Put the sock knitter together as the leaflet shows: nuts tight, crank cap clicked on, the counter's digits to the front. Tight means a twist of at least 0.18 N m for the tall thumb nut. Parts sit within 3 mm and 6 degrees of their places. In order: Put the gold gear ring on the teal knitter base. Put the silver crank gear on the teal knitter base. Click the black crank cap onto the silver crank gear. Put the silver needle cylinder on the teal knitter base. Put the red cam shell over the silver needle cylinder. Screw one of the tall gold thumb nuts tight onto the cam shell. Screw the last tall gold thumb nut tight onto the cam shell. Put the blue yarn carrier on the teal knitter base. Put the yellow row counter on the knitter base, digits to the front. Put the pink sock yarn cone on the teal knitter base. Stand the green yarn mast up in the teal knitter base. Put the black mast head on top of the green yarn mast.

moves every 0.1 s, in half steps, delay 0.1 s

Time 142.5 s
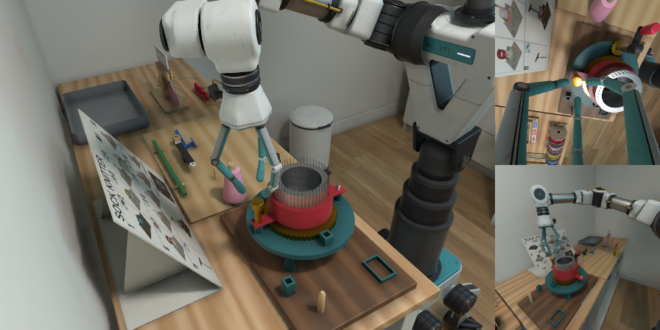C536 R497607388506600503598493520037t500475699i522512700m478513700e497536476

R499440582498472500500e497478581
R497482616498460500500
R495510633498454500500
R498524636498452500500
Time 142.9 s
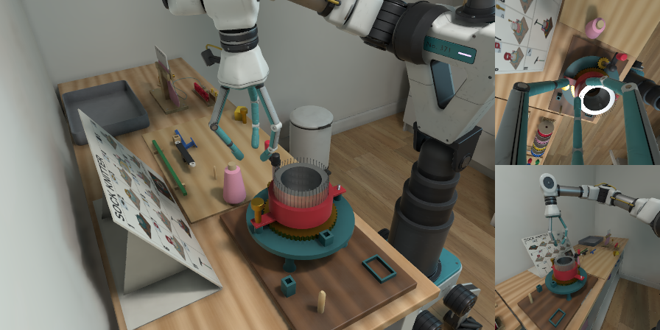C536 R496601405505600502592494539037t500475699i522512700m478513700e495534493

R497530634498454500500
R497530634498454500500
R497530634500454500500e513540633
R497528632500452500500e521544631
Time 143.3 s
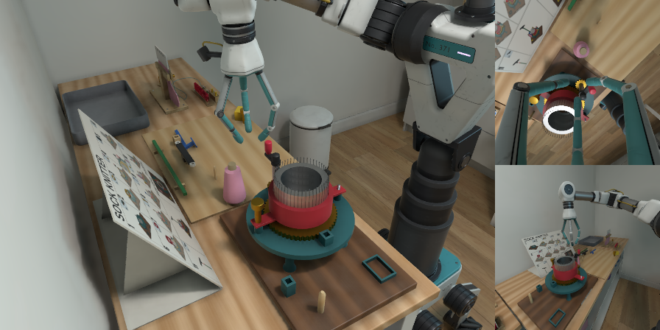C536 R495606429504600502578496563037t500475699i522512700m478513700e495541516

R499528632500452500500e529548631
R497528632498452500500e537556631
R497528634498452500500e548558631
R497530634498454500500e559556626
